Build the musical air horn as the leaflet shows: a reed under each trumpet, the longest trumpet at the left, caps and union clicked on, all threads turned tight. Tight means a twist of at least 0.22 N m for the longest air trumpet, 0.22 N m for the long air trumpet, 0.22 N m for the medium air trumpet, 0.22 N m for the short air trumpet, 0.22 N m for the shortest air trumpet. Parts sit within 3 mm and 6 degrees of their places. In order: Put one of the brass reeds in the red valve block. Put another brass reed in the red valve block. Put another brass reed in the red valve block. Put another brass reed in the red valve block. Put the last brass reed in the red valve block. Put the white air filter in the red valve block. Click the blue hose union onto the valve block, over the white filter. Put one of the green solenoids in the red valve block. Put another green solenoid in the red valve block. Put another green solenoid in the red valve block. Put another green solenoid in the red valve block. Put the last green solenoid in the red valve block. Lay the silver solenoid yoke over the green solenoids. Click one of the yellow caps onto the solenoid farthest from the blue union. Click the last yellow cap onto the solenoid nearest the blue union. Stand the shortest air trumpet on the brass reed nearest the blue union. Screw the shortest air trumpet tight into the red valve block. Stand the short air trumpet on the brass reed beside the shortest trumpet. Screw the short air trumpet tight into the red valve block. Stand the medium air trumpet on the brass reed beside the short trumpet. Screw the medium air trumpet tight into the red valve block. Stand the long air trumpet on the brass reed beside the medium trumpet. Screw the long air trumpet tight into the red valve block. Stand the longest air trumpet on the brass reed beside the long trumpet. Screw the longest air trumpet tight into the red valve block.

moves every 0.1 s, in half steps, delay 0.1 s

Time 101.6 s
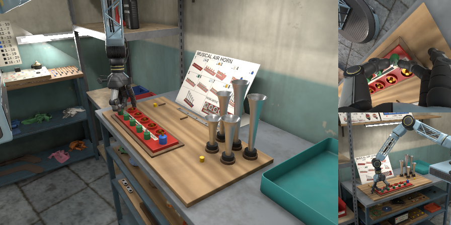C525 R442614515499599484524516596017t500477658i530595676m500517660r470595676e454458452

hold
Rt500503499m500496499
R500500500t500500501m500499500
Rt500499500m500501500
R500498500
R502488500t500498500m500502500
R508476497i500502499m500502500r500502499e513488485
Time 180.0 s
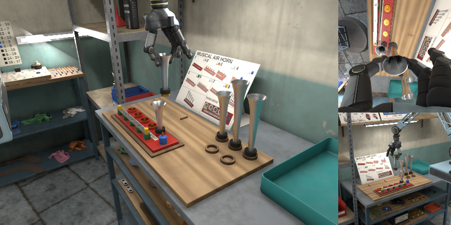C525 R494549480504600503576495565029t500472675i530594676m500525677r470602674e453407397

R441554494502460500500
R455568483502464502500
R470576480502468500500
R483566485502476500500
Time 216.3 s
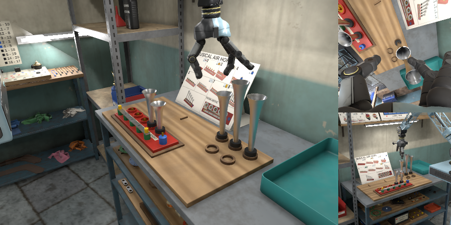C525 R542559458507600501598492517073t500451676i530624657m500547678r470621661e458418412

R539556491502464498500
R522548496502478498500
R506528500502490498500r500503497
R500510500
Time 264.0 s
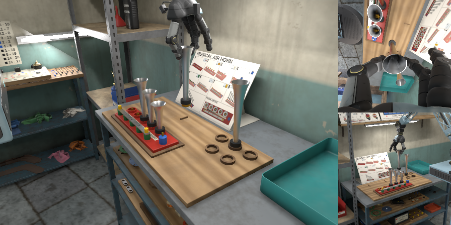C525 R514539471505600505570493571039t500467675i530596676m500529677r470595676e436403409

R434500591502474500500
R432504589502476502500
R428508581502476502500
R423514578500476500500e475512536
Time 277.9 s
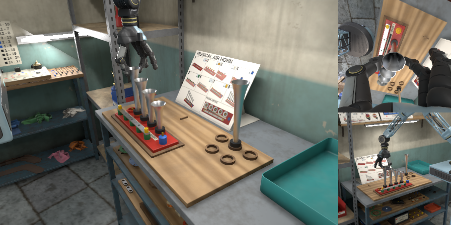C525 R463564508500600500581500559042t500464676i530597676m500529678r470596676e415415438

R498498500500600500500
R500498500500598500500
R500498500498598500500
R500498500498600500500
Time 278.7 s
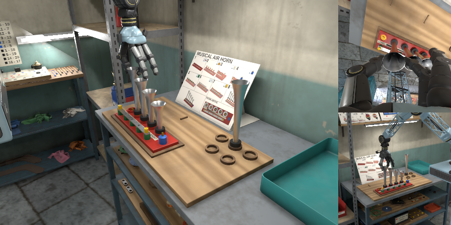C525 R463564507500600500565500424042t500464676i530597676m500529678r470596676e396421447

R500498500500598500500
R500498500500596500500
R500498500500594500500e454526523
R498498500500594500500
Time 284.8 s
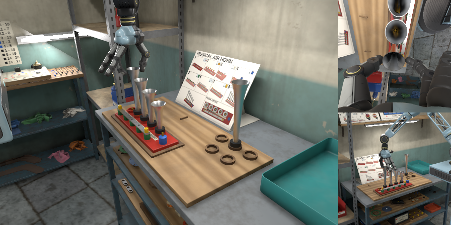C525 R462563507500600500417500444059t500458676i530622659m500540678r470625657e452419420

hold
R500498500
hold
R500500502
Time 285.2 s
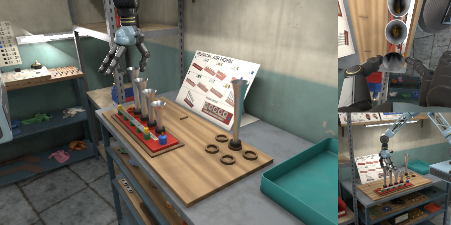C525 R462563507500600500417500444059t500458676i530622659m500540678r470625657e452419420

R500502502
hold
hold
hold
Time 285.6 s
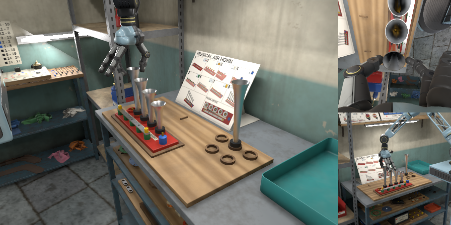C525 R462563507500600500417500444059t500458676i530622659m500540678r470625657e452419420

R500500498500502500500t500503500i500502498m500497500
R500500500500504500500t500505500m500495500
R500500500500504500500m500495500
Rt500505500i500503497m500495500
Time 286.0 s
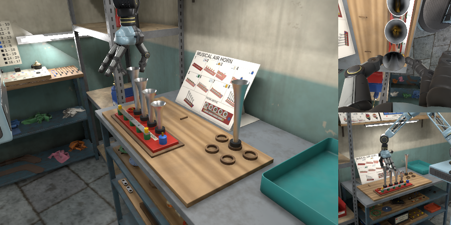C525 R462563507500600500416500446052t500461676i530621660m500536678r470625657e452419420

R500500500500502500500t500505500m500495500
Rt500499500m500495500
R498498498500502500500t500499500m500495500
R498498498500506500500t500501500m500499500
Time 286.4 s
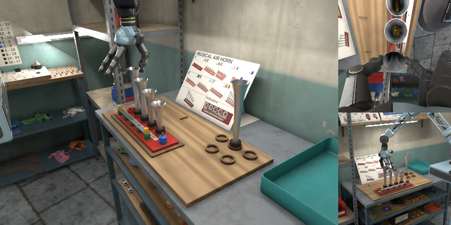C525 R462563507500600500415500447046t500462676i530621661m500531678r470625657e452419420

R500500500500524500500t500507499i500502498m500494498r500497502
R500500500500548500500t500513497i500498501m500488496r500493506
R498500502500572500500t500514497i500495504m500483495r500493506
R498498500500590500500i500494505r500492506
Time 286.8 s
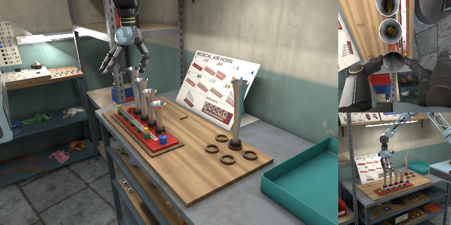C525 R462564508500600500403500477043t500464676i530615665m500530678r470619662e448418422

R498498500500598500500t500513497i500495504r500492506
R498498502500600500500i500496503r500492506
R498498502500600500500r500492505
R498498502500598498500i500498501r500492505
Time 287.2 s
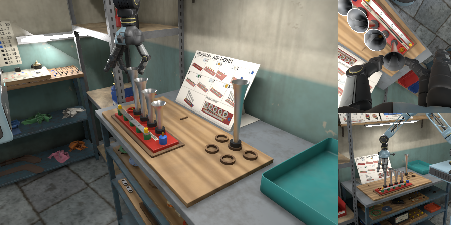C525 R462564508500600500412500548042t500464676i530610669m500529678r470610669e440416426

R498498502498600498500i500498501r500492505e450494524
R498498502500602500500r500492505
R498498502500602500500i500496502r500493504
R498498500500604500500
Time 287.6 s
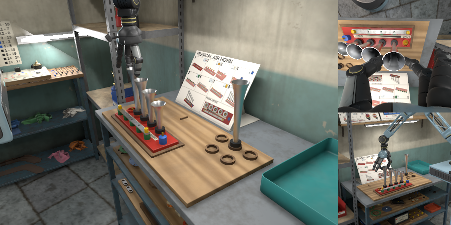C525 R463564508500600500469500595042t500464676i530607671m500529678r470600674e431415430

R498498502498604498500i500495503
R498498502498604498500i500495503
R498498500500604500500e452502524
R498498500500604500500
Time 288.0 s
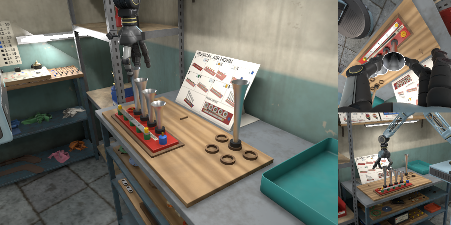C525 R463564508500600500544500590042t500464676i530601674m500529678r470598675e421415435

R498498502500604498500
R498498502500604498500
R498498502500602500500
R498498502498602500500
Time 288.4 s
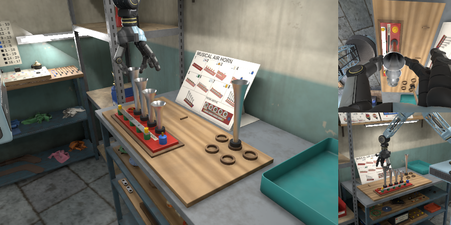C525 R463564507500600500594500534042t500464676i530600675m500529678r470598675e412416439

R498498502498600500500
R498498502500600498500
R500498502500600498500
R500498502500598500500e454516523
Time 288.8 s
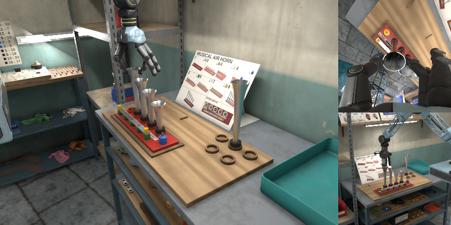C525 R463564507500600500592500461042t500464676i530600675m500530678r470598675e403418444

R500498502500598500500
R500498500500600500500
R500498500500600498500
R500498500500598498500
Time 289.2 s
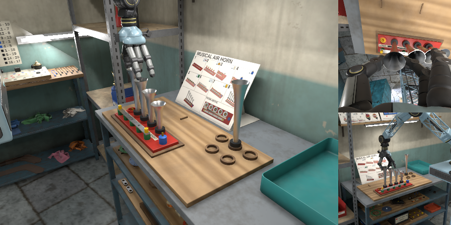C525 R462564507500600500542500409042t500465676i530600675m500530678r470598675e394422448

R500498500500596500500
R500498500500596500500
R500498500500594500500e456530523
R498498500500594498500
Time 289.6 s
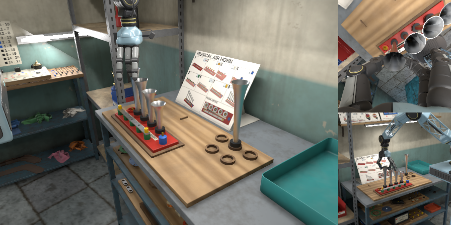C525 R462564507500600500473500404042t500465676i530600675m500530678r470598675e385428453

R498498500500588498500
R500498500500574500500
R500498500500552500500
R500498498500524500500
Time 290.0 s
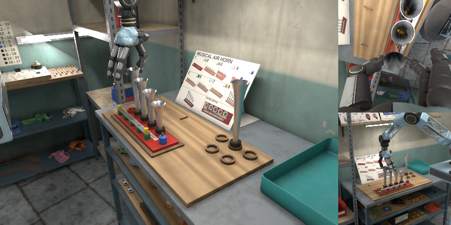C525 R462564507500600500426500432042t500465676i530600675m500530678r470598675e378433456

R500498498
hold
hold
hold
R500498498500498500500t500509498m500487497r500499500
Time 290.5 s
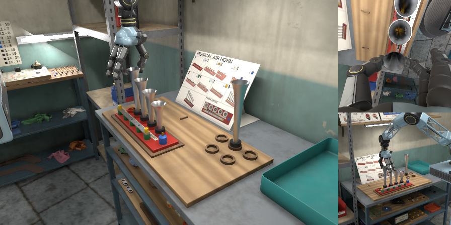C525 R462564507500600500425500434042t500465676i530600675m500530678r470598675e378433456

R500498498500496500500t500503499m500496499
R500498498500496500500t500499500m500501500r500501500
R500498498500496500500r500501500
R500498500500496500500t500499500m500501500
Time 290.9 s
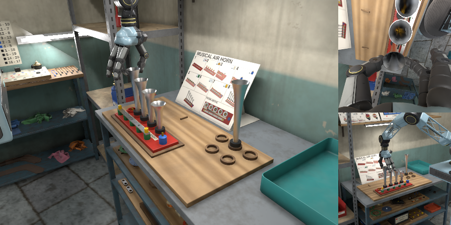C525 R462564507500600500426500432045t500463676i530600675m500531678r470599675e379433456

R500498500500492500500m500501500
R500498498500466500500t500497500m500503500
R500500498500436500500t500494500i500508495m500508500r500508495
R500500498502416500500t500493500i500514491m500507500r500514491
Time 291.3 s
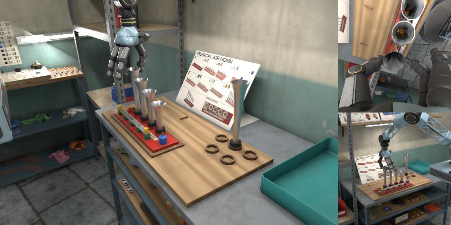C525 R462564507500600500440500420049t500461676i530600675m500534678r470599675e380432456

R502500498502408500500i500518487r500519487e535474481
R502498500500406500500t500499500i500514490r500516489
R502498500500404500500t500502500i500511491r500512491
R502498500500404502500i500507494r500507494
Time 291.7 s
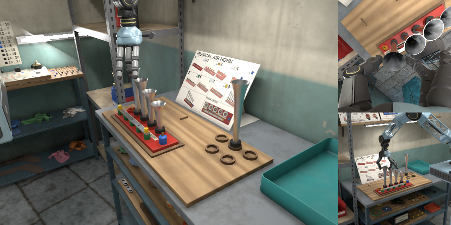C525 R462564507500600500504500400060t500456676i530619662m500540678r470619662e387426452

R502500500500404502500r500504496
R502498502500404500500
R502500502500402500500i500501499
R502498500502400502500
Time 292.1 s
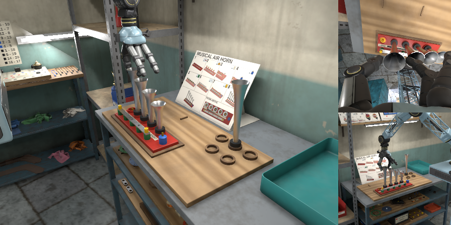C525 R463564508501600500575499434059t500458676i530624657m500540678r470624657e399420446

R502500500502400502500e543484479
R500498500500400502500
R498500502500400500500
R500500502500400500500
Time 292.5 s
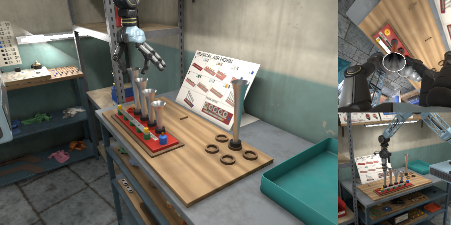C525 R463564508500600500600500494058t500458676i530624657m500540678r470624657e406418443

R500500500500400502500
R500498500500402502500
R500498500500402502500
R498500500500400502500
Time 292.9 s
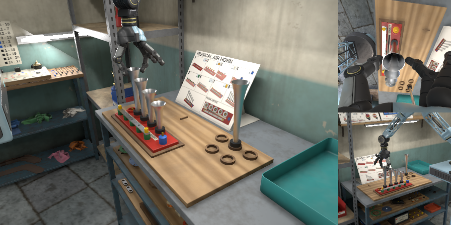C525 R463564508500600500571500571058t500458676i530624657m500540678r470624657e417415437

R498500500502400502500
R498500500502400500500e535496481
R498498500500400500500
R498498500500400500500
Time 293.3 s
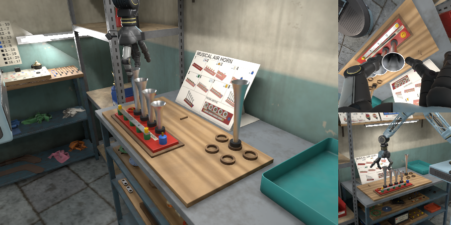C525 R462564508501600500503500600058t500458676i530624657m500540678r470624657e425415433

R500500500500400502500
R500500498500400502500
R498500498500406502500
R498500498500414500500
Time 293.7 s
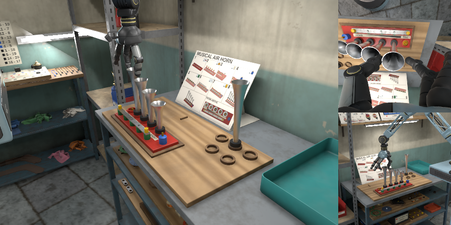C525 R462564508500600500442500581059t500458676i530624657m500540678r470624657e432415430

R500500498500440500500
R500500500500472500500
R500500500
hold
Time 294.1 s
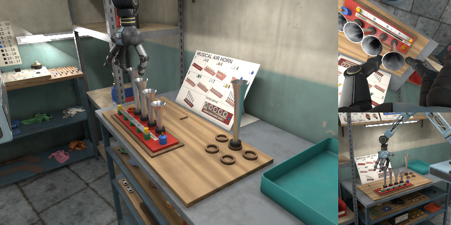C525 R462564508500600500416500555058t500458676i530624657m500540678r470624657e438416427

hold
hold
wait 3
R502502500500502500500t500502500m500498500
R500502500500504500500t500505500m500495500
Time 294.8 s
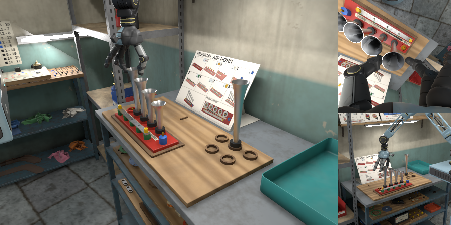C525 R462564508500600500417500555058t500458676i530624657m500540678r470624657e438416427

R500500500500504500500t500505500m500495500
R500498498500504500500t500501500m500495500
Rm500495500
R500500500500502500500m500495500
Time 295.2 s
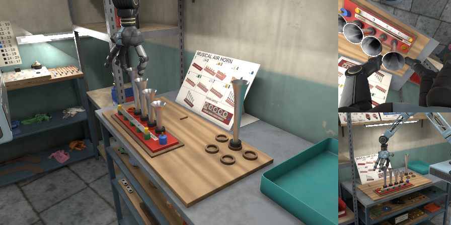C525 R462564508500600500418500558051t500460676i530624657m500534678r470624657e438416427

R500500500m500495500
R500500500500506500500m500495500
R500500500500522500500m500495500
R500500500500544500500t500504499m500495499r500500501
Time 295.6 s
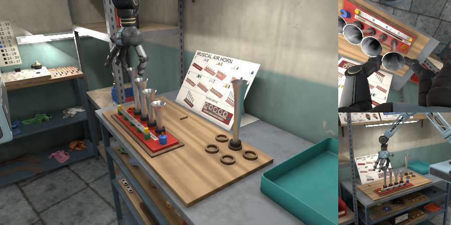C525 R462564508500600500421500561046t500460676i530624657m500529678r470624657e437416428

R500498500500572500500t500510498i500496504m500487496r500496503
R502498500500594500500t500515497i500493506m500480493r500493506e455496521
R502498500500602500500t500515496i500493506m500479492r500493506
R502498500500602498500t500515497i500492506m500477492r500492506
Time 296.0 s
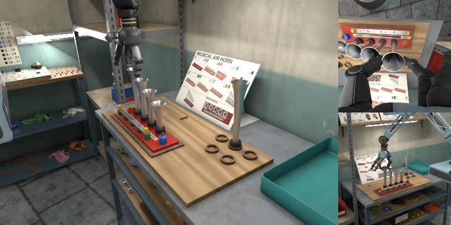C525 R462564508500600500467500594042t500462676i530620661m500527678r470620661e429415432

R502498500500604498500i500492506r500492506
R502498498500604498500i500492506r500492506
R500498498500602500500i500492505r500492505
R500498498500602500500i500492505r500492505
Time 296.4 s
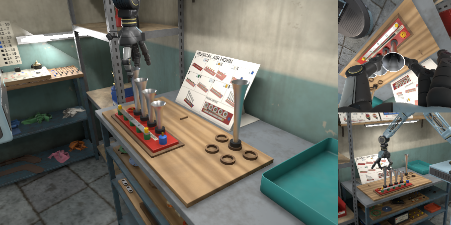C525 R463564508500600500533500594041t500463676i530612667m500527678r470612667e422415435

R500498498498604500500i500492505r500492505
R500498498498604500500i500492505r500492505
R500498498500600498500i500493504r500493504
R498498498500598498500e449510522
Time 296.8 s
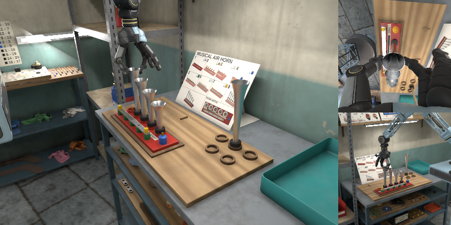C525 R463564508500600500593500536041t500463676i530601674m500528678r470601674e412417440

R498498498500598500500
R498498500498598500500
R498498498498598500500
R498498500500598498500
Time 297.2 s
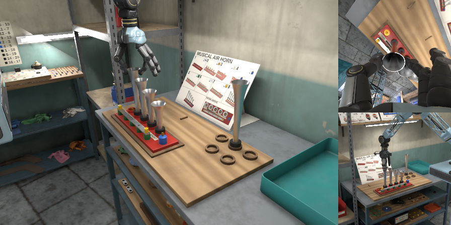C525 R463564507500600500593500464041t500464676i530598675m500528678r470598675e402419445

R496498500500586498500
R498498500500570500500
R498498500500560500500
R498498500500556500500e469514516
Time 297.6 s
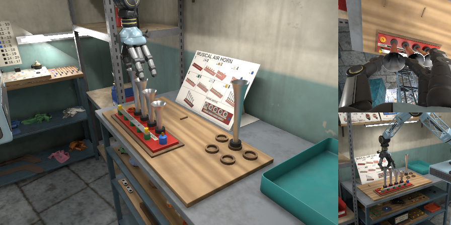C525 R463564507500600500557500418041t500464676i530598675m500528678r470598675e395422448

R498498502500556500500
R498498502500556500500
R498498502500554500500
R498498500500554500500
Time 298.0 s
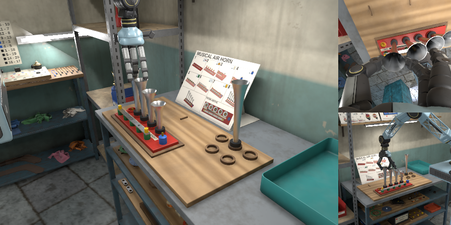C525 R463564507500600500519500402041t500464676i530598675m500528678r470598675e390425451

R496496500500554500500
R496496500500552500500
R498496502500550500500
R500496502500548500500
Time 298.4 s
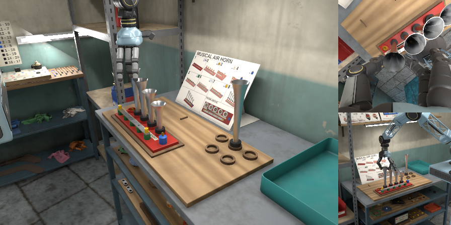C525 R462565507500600500482500402043t500464676i530598675m500530679r470598675e385428453

R502496500500542500500
R506496498500532500500i500499500m500475490r500499500
R508496495500520500500
R510496493500510500500
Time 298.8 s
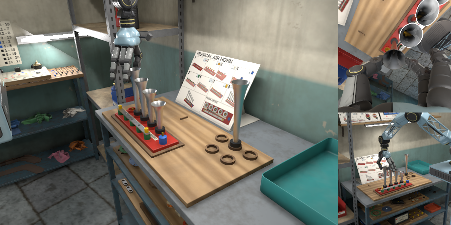C525 R461565508500600500458500409040t500464676i530597676m500527678r470597676e382429454

Rt500514496i500498501m500477492r500498501
hold
Rt500513497m500479493
Rt500506499i500500499m500490498r500500499
R508496493t500499500i500502499m500500501r500502499
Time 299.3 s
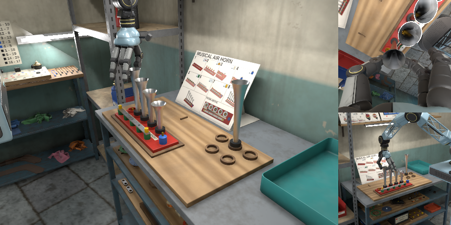C525 R461565508500600500456500410041t500463676i530595676m500527678r470595676e383429454

Ri500502499m500501500r500502499
R508496495
Rt500500499m500499499
Rt500499500m500500499
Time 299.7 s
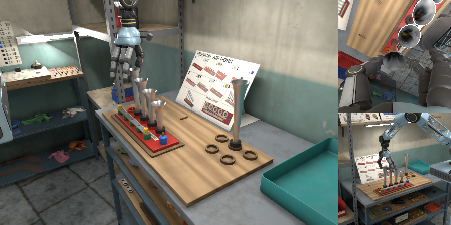C525 R462564507500600500455500411046t500461676i530597675m500531679r470597675e383429454

Rt500495500i500505498m500504499r500505498
Rt500490500i500515491m500511499r500515491
Rt500489500i500516490m500516499r500516490
Rt500490500i500516489r500516489
Rt500495500i500513491m500506500r500514490
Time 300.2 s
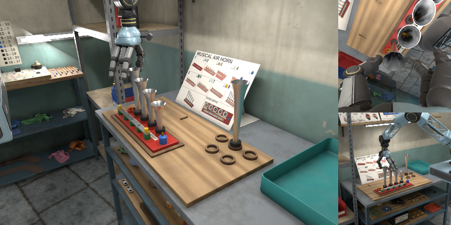C525 R462564507500600500455500411063t500454676i530609669m500541678r470609669e383429454

Rt500499500i500510493r500511492
R500484498t500501500i500506495
R500460498t500502500i500503497r500503498
R506438496500494500500
